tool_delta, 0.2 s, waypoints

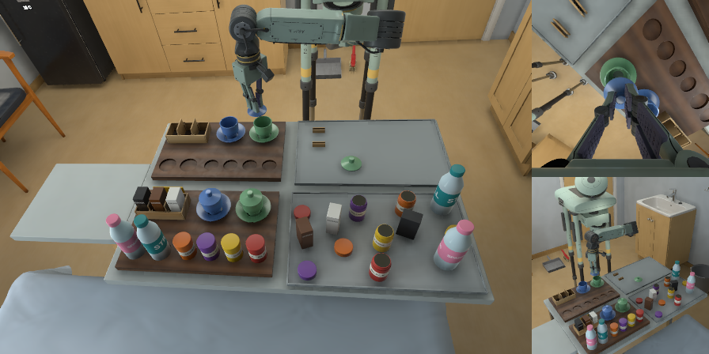R -95 654 859, 1 100 0, -74 1 -68, 14. Base. Camera 804, -8 76 65, 100 10 0

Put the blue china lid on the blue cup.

R436559502499500500496 B500500500
